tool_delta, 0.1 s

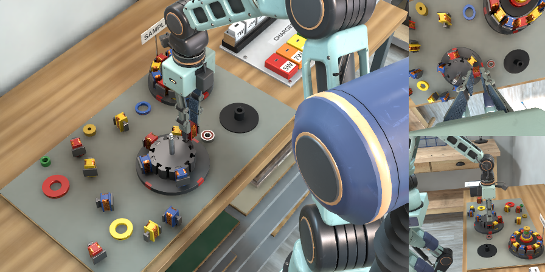R -30 993 862, -1 100 -2, 64 2 77, 19. Base. Camera 1106, 0 77 64, 100 0 0

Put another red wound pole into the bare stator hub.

R500501505501501500481 B500500500
